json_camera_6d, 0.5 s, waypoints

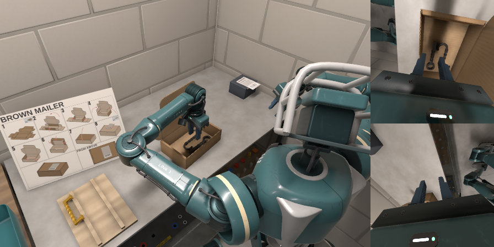R 387 -57 1052, -25 54 80, 49 78 -38, 32. L 38 45 1008, 1 73 69, -67 -50 55, 32. Base. Camera 825, 0 -74 -67
{"right": {"position": [0.387, -0.057, 1.052], "rotation": [0.833, -0.304, 0.462, 0.495, 0.783, -0.377], "gripper": 0.032}, "left": {"position": [0.038, 0.045, 1.008], "rotation": [-0.742, 0.467, -0.481, -0.670, -0.502, 0.547], "gripper": 0.032}, "base": [0.000, 0.000, 0.000]}

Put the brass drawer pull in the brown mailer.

{"right": {"position": [0.387, -0.057, 1.051], "rotation": [0.833, -0.304, 0.461, 0.495, 0.783, -0.377], "gripper": 0.032}, "left": {"position": [-0.085, 0.114, 0.922], "rotation": [-0.988, 0.154, -0.031, -0.138, -0.757, 0.639], "gripper": 0.032}, "base": [0.000, 0.000, 0.000]}
